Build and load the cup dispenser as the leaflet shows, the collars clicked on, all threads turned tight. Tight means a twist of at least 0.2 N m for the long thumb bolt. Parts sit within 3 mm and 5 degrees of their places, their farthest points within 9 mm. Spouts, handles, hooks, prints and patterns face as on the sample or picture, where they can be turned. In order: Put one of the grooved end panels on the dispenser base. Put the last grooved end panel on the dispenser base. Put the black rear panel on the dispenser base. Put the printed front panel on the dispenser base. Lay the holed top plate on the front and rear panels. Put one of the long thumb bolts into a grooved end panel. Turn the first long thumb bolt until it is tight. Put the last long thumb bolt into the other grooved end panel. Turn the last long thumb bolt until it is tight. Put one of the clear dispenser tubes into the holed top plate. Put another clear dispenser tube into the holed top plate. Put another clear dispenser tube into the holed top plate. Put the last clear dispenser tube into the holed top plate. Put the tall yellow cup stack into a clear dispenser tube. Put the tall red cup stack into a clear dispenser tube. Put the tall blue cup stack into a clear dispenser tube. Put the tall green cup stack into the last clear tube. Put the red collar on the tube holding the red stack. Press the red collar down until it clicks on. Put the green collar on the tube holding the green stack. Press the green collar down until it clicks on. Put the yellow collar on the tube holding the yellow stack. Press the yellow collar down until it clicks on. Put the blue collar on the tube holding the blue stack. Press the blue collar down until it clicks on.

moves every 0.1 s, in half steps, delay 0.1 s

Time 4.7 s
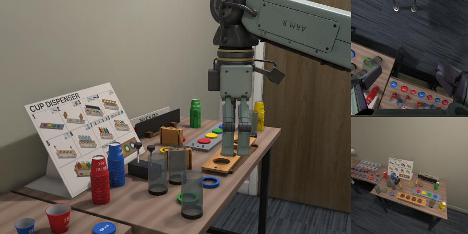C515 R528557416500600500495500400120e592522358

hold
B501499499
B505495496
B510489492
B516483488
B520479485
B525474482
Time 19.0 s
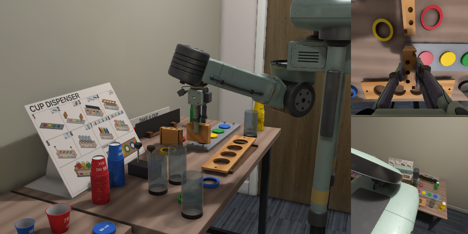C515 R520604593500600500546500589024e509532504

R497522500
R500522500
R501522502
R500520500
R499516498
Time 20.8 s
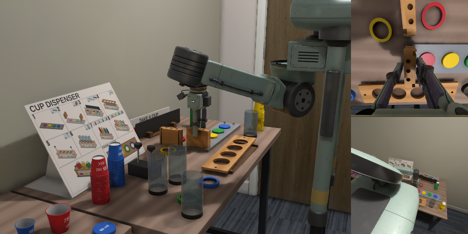C515 R519604593500600500546500589033e509532504

R460444520500496500500e492506513
R426470537500494500500
R407486546499492498500
R407496546500492500500
R423508537500492503500
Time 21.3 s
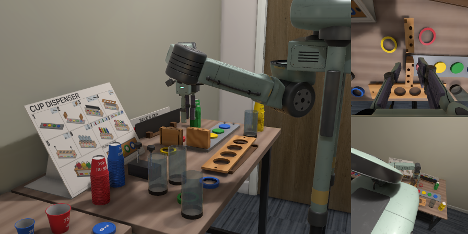C515 R504594601501600500542500591040e506533512

R441518528500494503500
R467522516
R488520507
R498512501
hold
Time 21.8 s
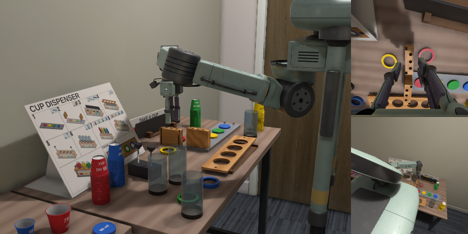C515 R493598606500600500539500592040e504536516

hold
hold
R499516498
R499532498
R500550500502498499500
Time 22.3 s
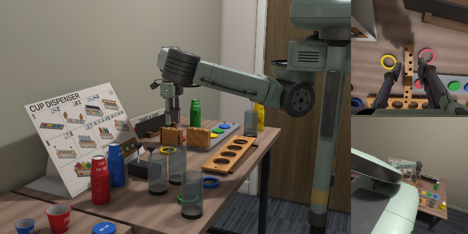C515 R493601606500600500539500592040e503537516

R500556500
R500548500500500500500
R500532500500502500474
hold
R500504500
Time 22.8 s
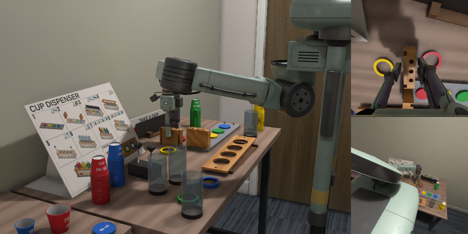C515 R493612606501600500539500592035e502542516

hold
hold
hold
hold
hold
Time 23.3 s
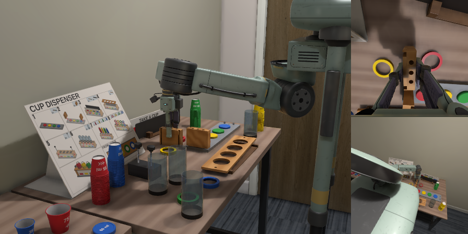C515 R493612606500600500539500592024e502542516

hold
hold
R500484500
R505468504
R523450521
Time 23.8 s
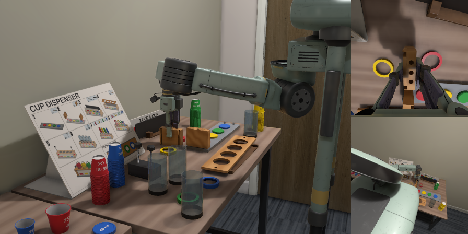C515 R493610606501600500539499592024e503540516

R545444544
R568458566500502500500
R585482582500504500500
R592496589
R592498589500502500500e499498600
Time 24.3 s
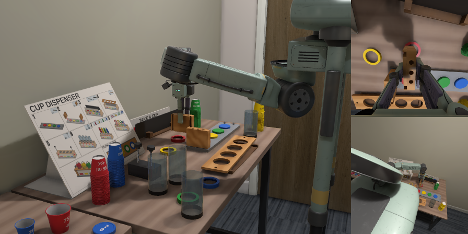C515 R510601621500600500540500592024e502534534

R591496587500504500500
R592496589
R593496590502504499500
R593496590
R592496589503504500500
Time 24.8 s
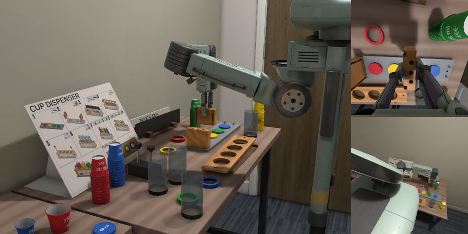C515 R534600645500600500543500590024e506533563

R589496584
R582496579
R567498565502502499500
R546508546
R525518524
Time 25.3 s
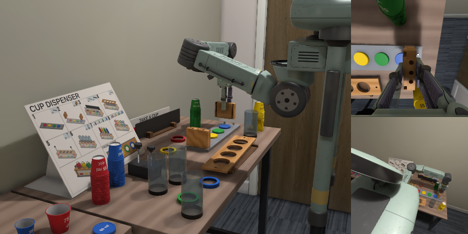C515 R556599665500600500545500589024e517534585

R509520508
R501516502
R499510498
hold
hold
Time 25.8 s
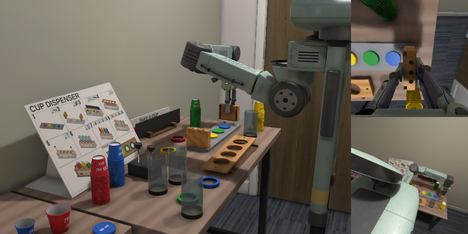C515 R558603667501600501545499589024e517536586

hold
hold
R500506503498502501500
R500514503
R500522503
R500522500
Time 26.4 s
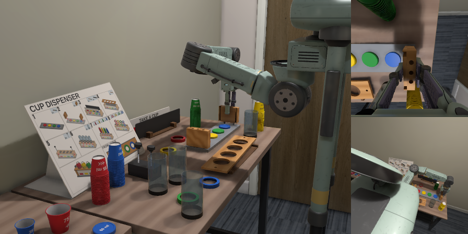C515 R557606668500600500546500589024e517537587

R500520500
R498522501
R498518501
hold
hold
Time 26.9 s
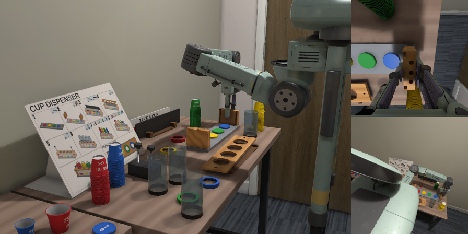C515 R558608667500600500546500589024e517538587

R498506501
R498502501500500500510
R498500501500500500509
hold
hold
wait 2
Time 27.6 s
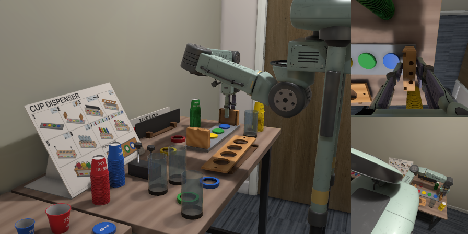C515 R557608668500600500546500589033e517538587

R500484500
R500464500500500500493
R498434501
R493412498500504500500
R468400494500522500500
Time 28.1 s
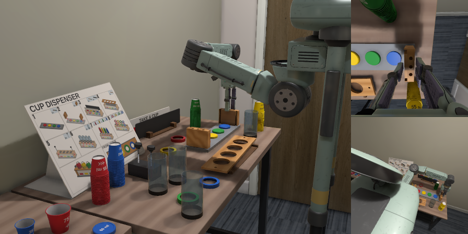C515 R557596667500600500547500588026e518532586

R439404488500540500500
R406438480500558500500
R384472474500572500500
R371498473500578500500
R370504471498580501500
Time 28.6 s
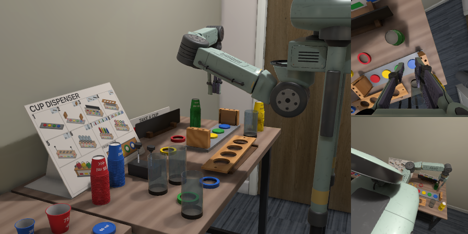C515 R532582662500600501585499552026e512532574

R370506471498580501500
R373506472500578500500
R370508471500578500500
R376508472501578502500
R377516474500578503500
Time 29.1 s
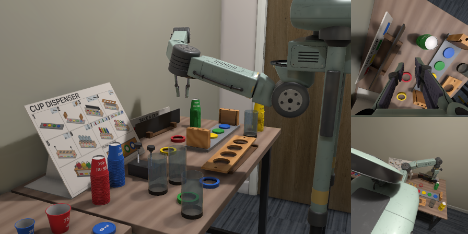C515 R498583654501600500598499483026e506539566

R388530476500572503500
R418550483501554502500
R453562490501532502500
R480554497
R493536500
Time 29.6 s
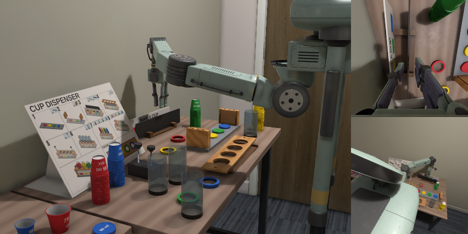C515 R479596650501600500583499445026e503546564

R500516500
hold
R501500502
hold
R501502502500502500494
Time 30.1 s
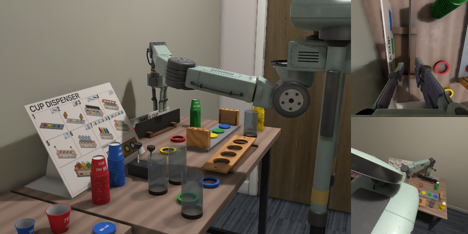C515 R479598650500600500583500445026e503547564

R501514502
R500530503
R500546503
R501552502
R501542502
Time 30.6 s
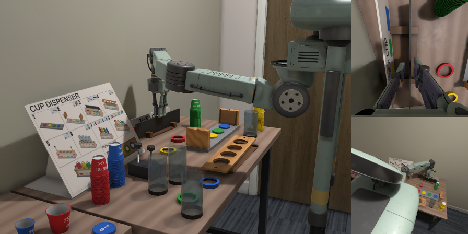C515 R479606651500600500583500444020e502551564

R500530500500500500480
R500514500
hold
hold
hold
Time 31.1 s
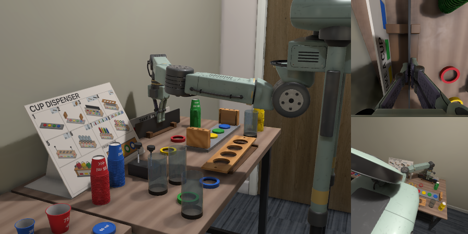C515 R479610651500600500583500444003e502553564

hold
hold
hold
hold
hold
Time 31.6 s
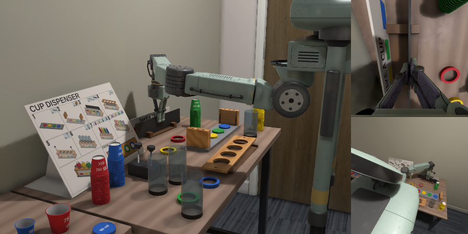C515 R479610651500600500583500444003e502553564

R500484500
R500468500
R500444500
R502426499
R502398499
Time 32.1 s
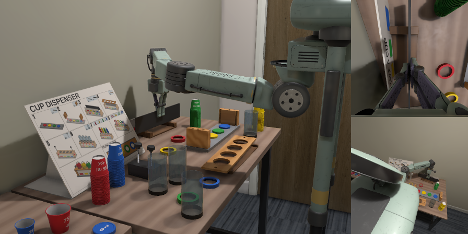C515 R479600651500600500583500444003e503548564

R508382497
R535386490500498500500
R563398481500496500500e506454481
R592432470498494501500
R612466463499492498500
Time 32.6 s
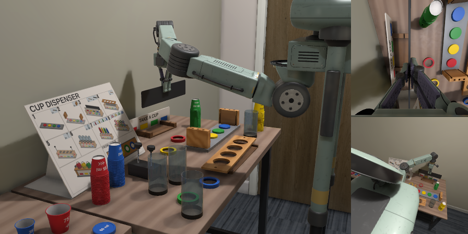C515 R491573647499600501584501446003e505535561

R622486460499492498500
R625494461499492498500
R625508461499492498500
R616526465498492497500
R583552474
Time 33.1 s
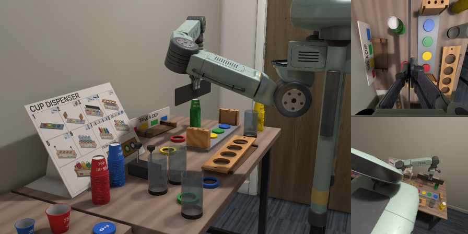C515 R523573637499600500588501453003e504532551

R550570483500496497500
R524564492
R508546497
R502528499499500498500
R500520500
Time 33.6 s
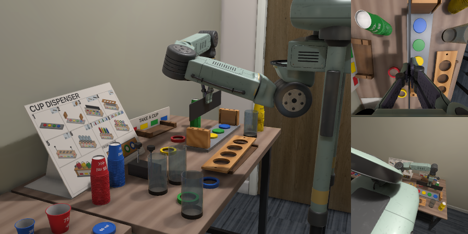C515 R530587635500600500589500454003e502537550

hold
hold
hold
hold
R503508500
R504516499
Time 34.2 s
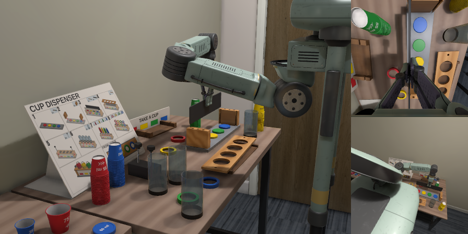C515 R530589635500600500589500454003e502538550

R503522500
R500524500
R500530500
R500534500
R500538500
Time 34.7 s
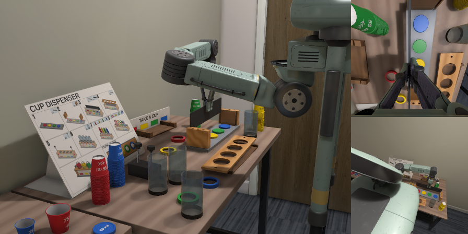C515 R531596635500600500589500454003e501541550

R500542500
R500544500
R500542500
R500536500
R500526500
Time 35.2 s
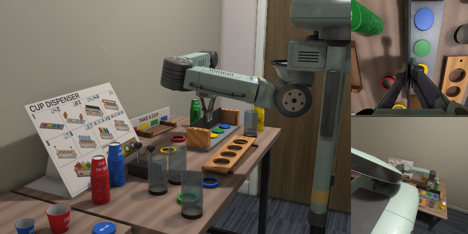C515 R531607635500600500589500454003e500547550

hold
hold
R500506500500500500510
R500506500500500500508
hold
